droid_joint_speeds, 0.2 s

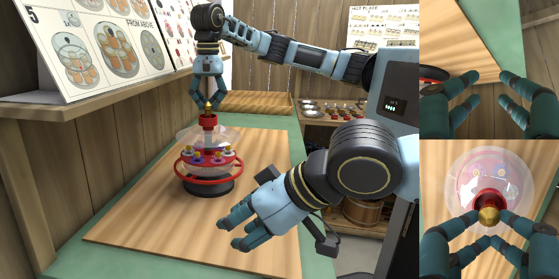R joints 105 34 -86 66 -84 106 -131, 567 -229 260, 0 -1 -100, 96 -27 0, 22, tips 18 -19 131, 19 19 131, -19 7 127, -19 -4 126. L joints 81 52 -83 92 -85 49 75, 609 151 146, 43 -52 -74, 77 64 0, 24, tips 18 20 131, 19 -20 131, -19 -20 131, -19 21 131. Torso joints 647. Base. Camera 731 470 427, -22 -91 -36, -97 23 -1

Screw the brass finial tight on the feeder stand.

[0.01, 0.08, 0.00, 0.24, 0.05, -0.04, 2.23, 0.94, -0.001, -0.007, 0.001, 0.000, 0.015, 0.010, 0.000, 0.013, 0.011, 0.000, -0.015, 0.010, 0.00, 0.00, 0.00, 0.00, 0.00, 0.00, 0.00, 0.78, 0.000, 0.000, 0.000, 0.000, 0.000, 0.000, 0.000, 0.000, 0.000, 0.000, 0.000, 0.000, 0.000, 0.000, 0.000, 0.00]
